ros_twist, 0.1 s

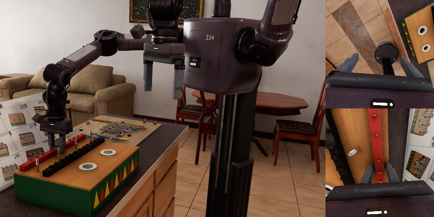R 592 -277 112, -1 -1 -100, 55 -84 0, 34. L 478 187 410, 0 0 -100, 0 -100 0, 110. Base. Camera 961 778 548, -62 -75 -24, -78 63 5

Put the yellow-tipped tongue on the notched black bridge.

right_twist: {linear: {x: 0.000, y: 0.000, z: 0.000}, angular: {x: 0.00, y: 0.00, z: 0.00}}
right_gripper: {position: 0.034}
left_twist: {linear: {x: -0.004, y: 0.000, z: 0.002}, angular: {x: 0.00, y: 0.00, z: 0.00}}
left_gripper: {position: 0.110}
cmd_vel: {linear: {x: 0.000, y: 0.000}, angular: {z: 0.00}}
